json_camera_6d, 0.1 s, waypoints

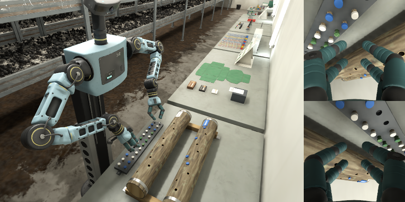R -93 237 1047, 49 65 58, -29 -50 81, 25, tips 18 -20 131, 19 21 131, -19 20 131, -19 -20 131. L 34 105 1257, 19 98 3, 97 -19 16, 25, tips 19 20 131, 19 -21 131, -19 -20 131, -19 20 131. Base. Camera 898, 3 -83 -55
{"right": {"position": [-0.093, 0.237, 1.047], "rotation": [-0.819, 0.570, 0.060, -0.290, -0.502, 0.815], "gripper": 0.025, "thumb": [0.018, -0.020, 0.131], "index": [0.019, 0.021, 0.131], "middle": [-0.019, 0.020, 0.131], "ring": [-0.019, -0.020, 0.131]}, "left": {"position": [0.034, 0.105, 1.257], "rotation": [-0.160, -0.002, 0.987, 0.969, -0.189, 0.156], "gripper": 0.025, "thumb": [0.019, 0.020, 0.131], "index": [0.019, -0.021, 0.131], "middle": [-0.019, -0.020, 0.131], "ring": [-0.019, 0.020, 0.131]}, "base": [0.000, 0.000, 0.000]}

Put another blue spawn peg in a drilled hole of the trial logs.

{"right": {"position": [-0.127, 0.269, 1.085], "rotation": [-0.842, 0.537, 0.055, -0.289, -0.536, 0.793], "gripper": 0.024, "thumb": [0.018, -0.020, 0.131], "index": [0.019, 0.020, 0.131], "middle": [-0.019, 0.020, 0.131], "ring": [-0.019, -0.020, 0.131]}, "left": {"position": [0.008, 0.133, 1.299], "rotation": [-0.263, -0.048, 0.964, 0.956, -0.145, 0.254], "gripper": 0.025, "thumb": [0.019, 0.021, 0.131], "index": [0.019, -0.021, 0.131], "middle": [-0.019, -0.020, 0.131], "ring": [-0.019, 0.019, 0.131]}, "base": [0.000, 0.000, 0.000]}
